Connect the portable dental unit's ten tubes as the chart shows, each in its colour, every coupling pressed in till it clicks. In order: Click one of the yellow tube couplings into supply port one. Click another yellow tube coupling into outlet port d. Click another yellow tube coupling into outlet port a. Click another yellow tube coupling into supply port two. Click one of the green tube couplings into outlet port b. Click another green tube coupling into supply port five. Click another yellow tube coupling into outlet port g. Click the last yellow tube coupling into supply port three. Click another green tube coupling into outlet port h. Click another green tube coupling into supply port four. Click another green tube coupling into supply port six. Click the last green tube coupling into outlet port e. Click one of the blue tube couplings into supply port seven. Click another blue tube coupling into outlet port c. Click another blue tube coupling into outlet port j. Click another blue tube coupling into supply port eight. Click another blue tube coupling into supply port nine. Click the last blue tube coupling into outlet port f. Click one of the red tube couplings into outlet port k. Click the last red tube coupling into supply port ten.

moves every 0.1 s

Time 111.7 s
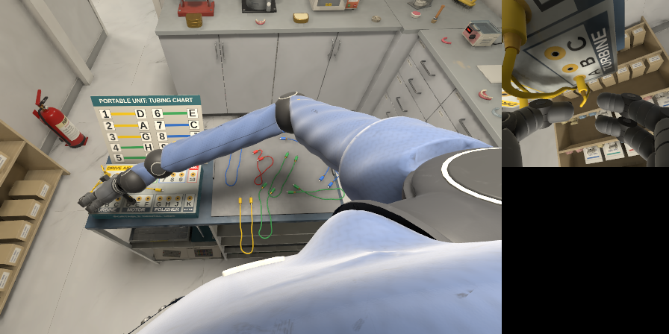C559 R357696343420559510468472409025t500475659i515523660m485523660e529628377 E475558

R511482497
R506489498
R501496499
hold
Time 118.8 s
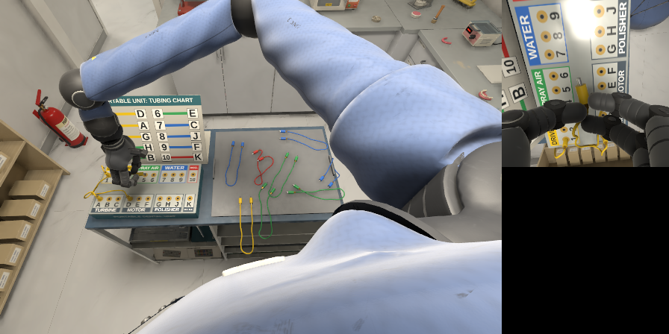C559 R392678354489599497487495401000t500490658i515512659m485506659e499563393 E475558

R463452503497499510500t500508495i500494497
R461454503497500511500t500510494i500493497m500491496
R459456502497500511500t500511493i500491496m500490495
R457458501497499511500
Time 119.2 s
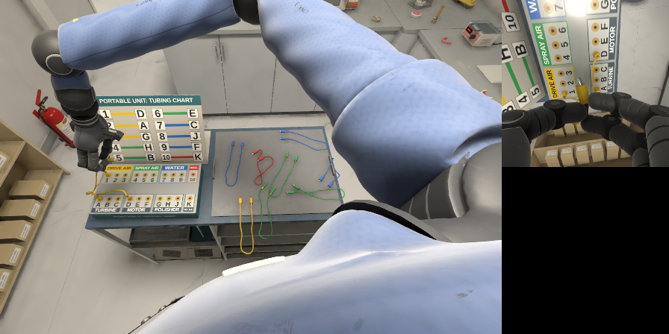C559 R375658356473596492489489401000t500490658i515512659m485505660e500557394 E475558

R454461501497499511500t500510493i500493496m500491495
R452463502497500511500t500509494i500494497m500492496e489496496
R451466502497500511500t500507496i500495498m500494497e487498495
R451472502497500512500t500505497i500497499m500496498e486502495
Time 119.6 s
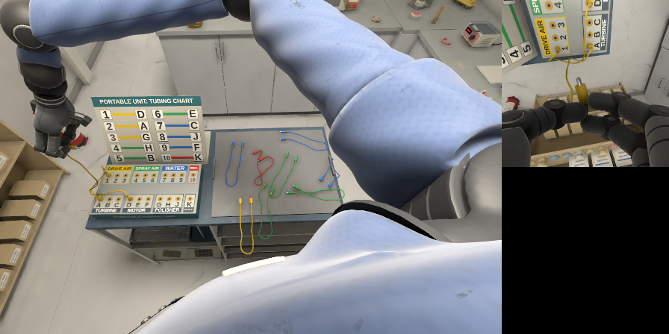C559 R354642357459590487492482402000t500490659i515512659m485505660e494554392 E475558

R456492505497500512500t500503499i500499500m500497499
R467513511498500512500
R490537513498500512500
R512552512497500512500t500503498i500498499
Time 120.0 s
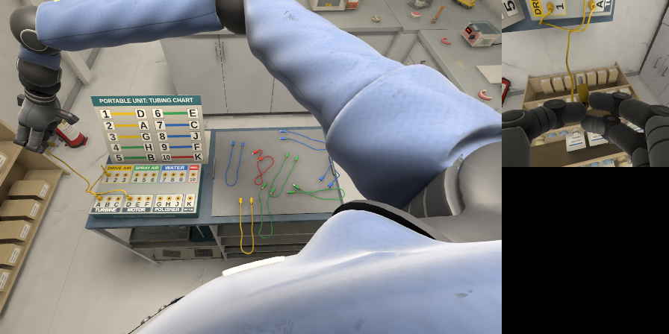C559 R340646361445582483496477403000t500490659i515512660m485505660e495564391 E475558

R523558512497500512500
R525558510497500512500e547557503
R523559508497500512500e544554499
R520560508498500512500
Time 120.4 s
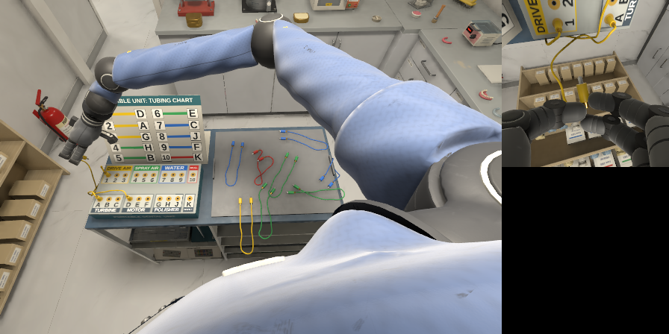C559 R348670366433571479501472404000t500490659i515512660m485505660e513587392 E475558

R516558506498500511500
R512553504497500510500
R508545501498500507500
R505535500499501505500e506525490
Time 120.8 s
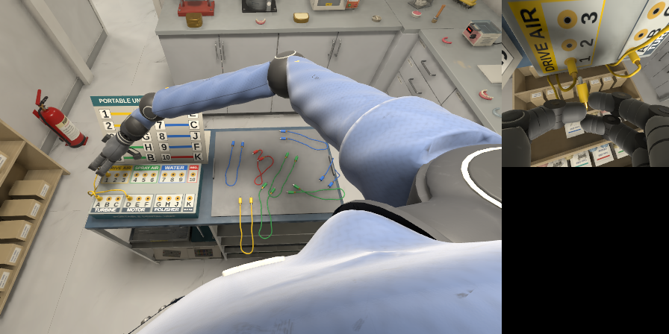C559 R353692369424560476505469405000t500490659i515512660m485505660e523606388 E475558

R502519499e502513494
hold
hold
hold
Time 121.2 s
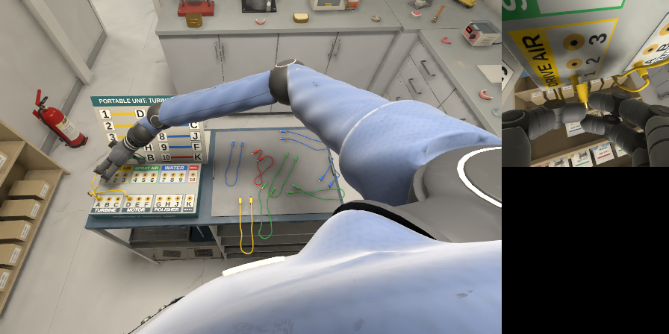C559 R354697369422558476505469405000t500490659i515512660m485505660e524610387 E475558

R504502500
R507505502
R505506501
R501505499
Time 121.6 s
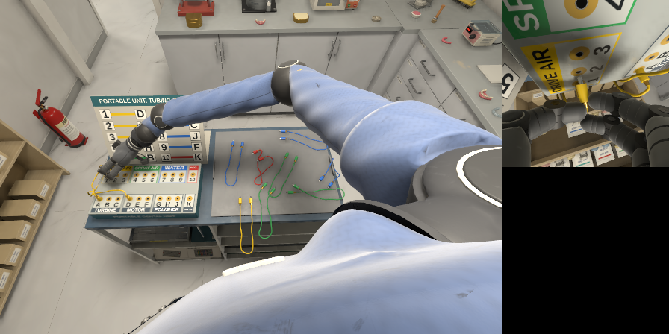C559 R356699370422558477505469405000t500490659i515512660m485505660e526611386 E475558

R499506498
R499506498
R500504499t500504498
R502502499t500504497i500497498m500496498
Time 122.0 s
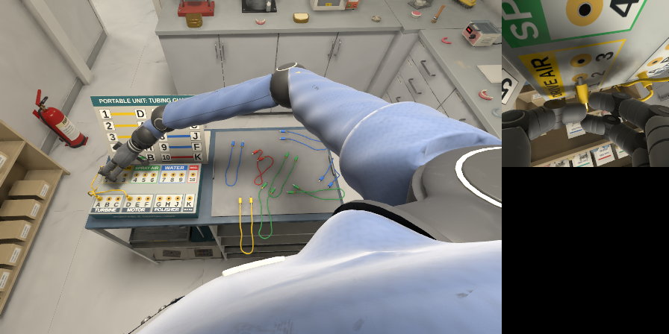C559 R355701370422558477505469405000t500490659i515512660m485505660e525612386 E475558

R504501499
R506501499t500505497i500496498
R508500499m500495497
R509500499t500506496
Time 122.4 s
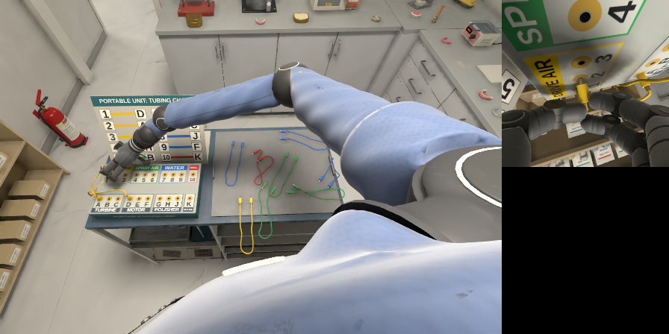C559 R357701370422558477505469405000t500490659i515513660m485505660e527612386 E475558

R509501499i500495497
R508502498t500507496m500494497
R506502498i500494497
Rt500508495m500493496
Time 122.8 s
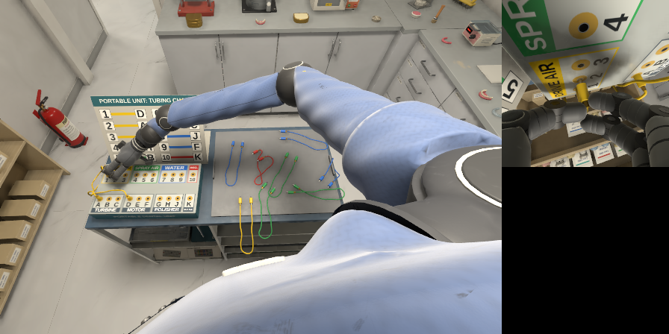C559 R359700370422558477505469405000t500490659i515513660m485505660e530611387 E475558

R503503498i500493497
Ri500493496
Rt500509494m500492496
R503505498i500492496
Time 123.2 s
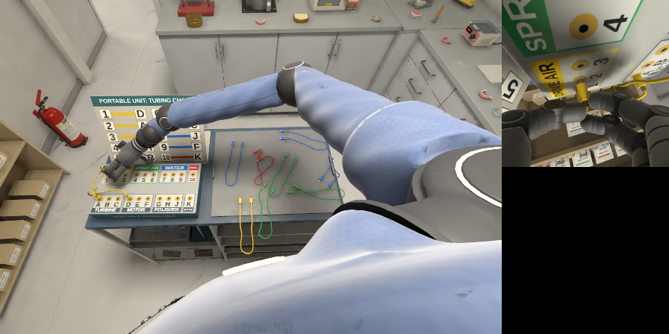C559 R359700370422558477505469405000t500490659i515513660m485505660e530611387 E475558

R503506497t500510493m500492495
R503508497i500491495m500491495
R503510498t500511493
R503510498
